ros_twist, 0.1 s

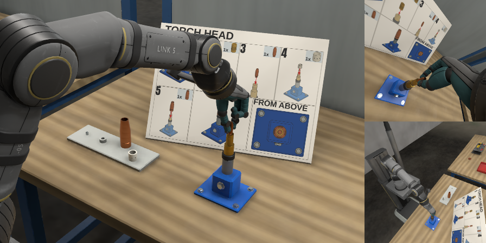R 556 -125 174, 0 -1 -100, 97 -25 1, 0, tips 12 30 105, 15 48 106, 5 38 58. Base. Camera -166 -500 660, 71 49 -51, 57 -82 2

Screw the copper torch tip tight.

twist: {linear: {x: 0.000, y: 0.000, z: 0.000}, angular: {x: 0.00, y: 0.00, z: 0.00}}
gripper: {position: 0.006}
thumb: {thumb_x: 0.000, thumb_y: 0.000, thumb_z: 0.000}
index: {index_x: 0.000, index_y: 0.000, index_z: 0.000}
middle: {middle_x: 0.000, middle_y: 0.000, middle_z: 0.000}
cmd_vel: {linear: {x: 0.000, y: 0.000}, angular: {z: 0.00}}
